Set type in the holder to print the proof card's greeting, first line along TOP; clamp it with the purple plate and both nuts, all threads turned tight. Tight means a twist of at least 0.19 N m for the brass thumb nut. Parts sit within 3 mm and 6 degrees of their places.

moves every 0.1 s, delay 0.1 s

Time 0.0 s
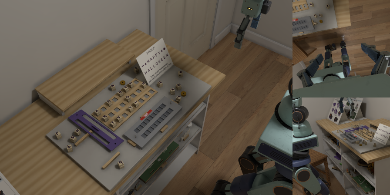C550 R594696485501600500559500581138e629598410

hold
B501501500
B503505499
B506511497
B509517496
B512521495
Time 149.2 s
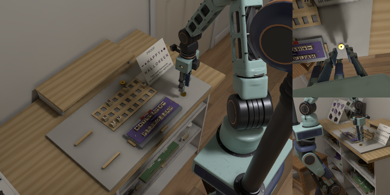C550 R540762484500600500555500584034e565617444

R500503500
hold
hold
R500502500
R500509500
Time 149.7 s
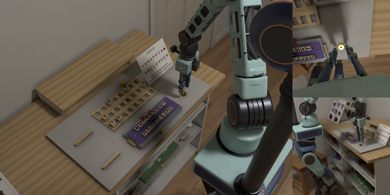C550 R540763484500600500555500584034e565618445

R500516499
R500516499
R500513499
R500508500
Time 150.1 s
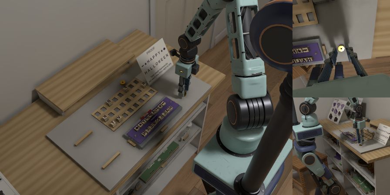C550 R540768484500600500555500584034e563621449

R500504500500500500480
hold
hold
hold
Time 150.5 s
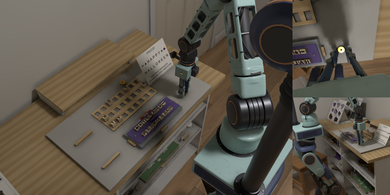C550 R540771484500600500555500583025e562622450

hold
R500500500
R500498500
R500489500
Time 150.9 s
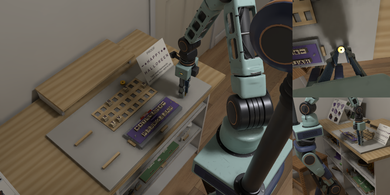C550 R540771484500600500555500584024e562622450

R500478499500498500500
R497471496500490500500
R494471493500479500500
R490478489500468500500
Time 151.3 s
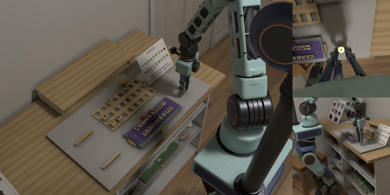C550 R539762483500600500550500587024e565617445

R487487486499461500500
R486494485499457499500
R487498485500457500500
R486500485500457500500e508502503
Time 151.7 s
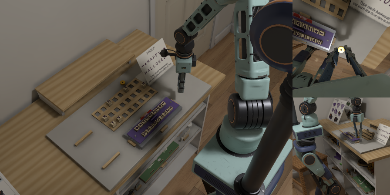C550 R534755478501600500496500600024e568614440

R487500485500457500500e508503505
R487501485499458500500e505503505
R487502486499460501500e503504506
R489503488500465501500e502504506
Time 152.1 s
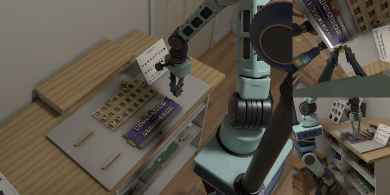C550 R528756471501600500436501577024e571615442

R492504490500472501500e501504506
R494505493500481500500e500505506
R496505497500490500500
R498506499500496500500
